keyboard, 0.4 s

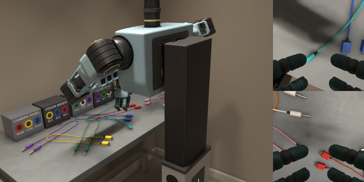R 77 498 1480, 0 100 0, -42 0 -91, 24, tips 19 -20 109, 19 20 109, -19 20 109, -19 -20 109. L -89 548 1259, 0 100 0, 16 0 99, 28, tips 19 22 109, 19 -22 109, -19 -22 109, -19 22 109. Base. Camera 641, -1 33 94, 100 4 0

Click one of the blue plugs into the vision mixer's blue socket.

R> f2 w5 L> f1 w5 B 65 -67 0.0
